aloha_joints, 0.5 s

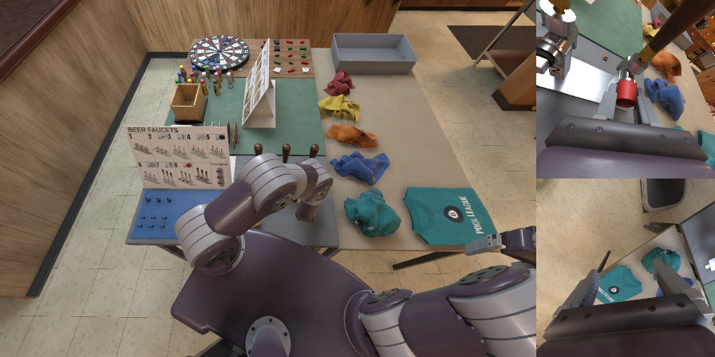R joints 43 23 0 117 0 41 -43, 323 -434 360, 0 0 -100, 0 100 0, 94. L joints -32 64 54 62 44 -62 -155, 512 64 77, 87 17 -46, 37 -85 38, 32. Torso joints 919. Base. Head 25 60. Camera 3 27 922, 45 21 -87, 42 -91 0
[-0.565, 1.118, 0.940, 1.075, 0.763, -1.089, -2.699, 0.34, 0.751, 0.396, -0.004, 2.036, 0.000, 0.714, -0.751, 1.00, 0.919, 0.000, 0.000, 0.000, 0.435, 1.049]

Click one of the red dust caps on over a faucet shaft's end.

[-0.565, 1.122, 0.935, 1.074, 0.769, -1.085, -2.711, 0.51, 0.750, 0.395, -0.004, 2.037, -0.001, 0.714, -0.749, 1.00, 0.919, 0.000, 0.000, 0.000, 0.435, 1.048]
